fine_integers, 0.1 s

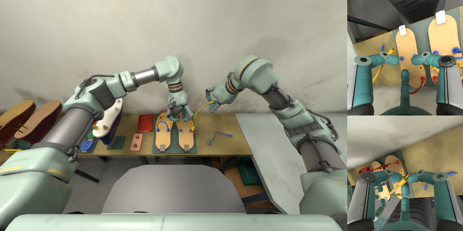R 517 -183 197, 40 20 -90, -68 -60 -43, 13, tips 0 -16 132, 11 7 131, -13 8 132. L 455 -44 145, -35 -21 -91, -26 96 -13, 29, tips 0 22 132, 20 -11 132, -20 -12 132. Base. Head 0 49. Camera 105 -1 581, 66 0 -75, 0 -100 0
51721,-18299,19686,-24940,11634,-4022,1293,0,-1560,13234,1103,659,13147,-1275,779,13150,45522,-4361,14514,3217,-27309,2446,2901,0,2231,13222,1967,-1088,13234,-1960,-1152,13244,0,0,0,8,8493

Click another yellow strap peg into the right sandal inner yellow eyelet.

51719,-18327,19683,-24942,11636,-4017,0,0,-1062,12936,1095,269,13045,-1118,497,12975,45529,-4345,14505,3220,-27305,2449,2922,0,2225,13222,1982,-1089,13211,-2019,-1108,13279,-11,-10,-1,16,8488
